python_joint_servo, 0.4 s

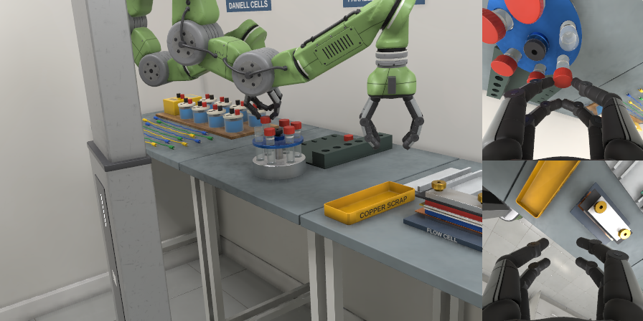R joints 52 -9 63 64 105 165 91, 338 -528 207, 0 0 -100, 79 -61 0, 42, tips 19 -28 146, 18 29 146, -18 29 147, -18 -29 147. L joints -48 -42 67 87 95 145 117, 346 61 172, 29 31 -91, -73 69 0, 25, tips 18 20 147, 18 -21 147, -18 -7 141, -18 5 141. Torso joints 848. Base. Camera -345 -1391 508, 36 89 -29, 91 -40 -8
right.servo_j([0.907, -0.153, 1.096, 1.118, 1.833, 2.873, 1.581])
right.gripper.move(0.042)
right.move_thumb(0.019, -0.028, 0.146)
right.move_index(0.018, 0.029, 0.146)
right.move_middle(-0.018, 0.029, 0.147)
right.move_ring(-0.018, -0.029, 0.147)
left.servo_j([-0.835, -0.740, 1.168, 1.520, 1.663, 2.535, 2.035])
left.gripper.move(0.025)
left.move_thumb(0.018, 0.020, 0.147)
left.move_index(0.018, -0.021, 0.147)
left.move_middle(-0.018, -0.007, 0.141)
left.move_ring(-0.018, 0.005, 0.141)
torso.move(0.848)
base.move(0.000, 0.000, 0.000)

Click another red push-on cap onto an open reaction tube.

right.move_index(0.018, 0.030, 0.147)
right.move_middle(-0.018, 0.030, 0.147)
left.servo_j([-0.833, -0.711, 1.098, 1.538, 1.703, 2.489, 2.081])
left.gripper.move(0.010)
left.move_thumb(0.018, 0.004, 0.140)
left.move_index(0.018, 0.002, 0.137)
left.move_middle(-0.018, 0.000, 0.138)
left.move_ring(-0.018, -0.002, 0.138)
